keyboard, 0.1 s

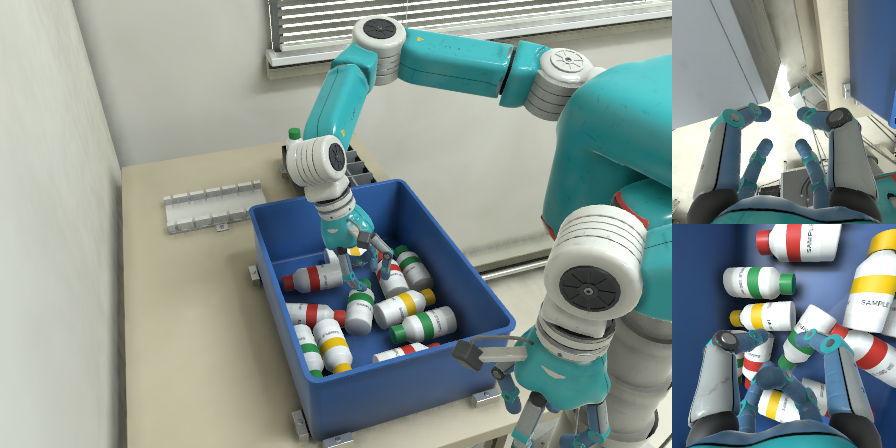R 45 605 664, 36 92 -15, -85 39 35, 1, tips 0 -31 123, 25 0 123, 0 -17 79, -25 0 123. L 203 492 319, 2 100 0, -72 1 69, 43, tips 0 28 123, 28 0 123, 0 -28 123, -28 0 123. Base. Camera 693, -1 60 80, 100 1 0

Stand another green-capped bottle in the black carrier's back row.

R> a1 i3 e7 l1 x1 L> x1
